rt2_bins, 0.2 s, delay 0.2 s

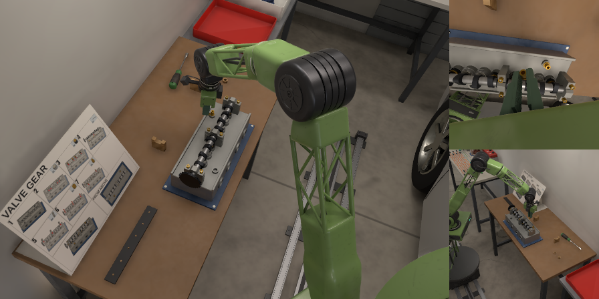R 819 -31 166, 2 1 -100, 85 -53 1, 11. Base. Camera 77 484 1205, 45 -38 -81, -53 -84 11

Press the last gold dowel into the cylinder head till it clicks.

0 106 136 129 151 113 125 255 128 128 128
